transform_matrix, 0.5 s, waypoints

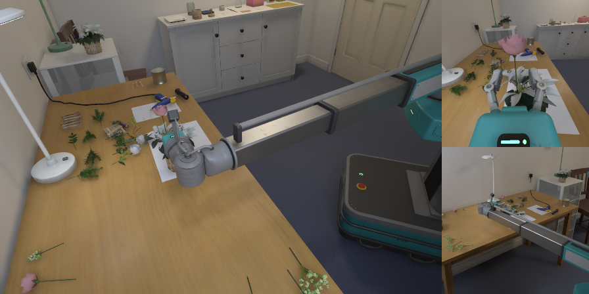R 875 686 173, 74 -67 4, -67 -74 0, 45. Camera 472 1200 576, 33 -72 -61, -93 -37 -6
matrix: -0.027 -0.671 0.741 0.875 0.024 -0.742 -0.670 0.686 0.999 0.000 0.036 0.173; gripper: 0.045

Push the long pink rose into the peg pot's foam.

matrix: -0.027 -0.670 0.742 0.804 0.024 -0.742 -0.670 0.749 0.999 0.000 0.037 0.173
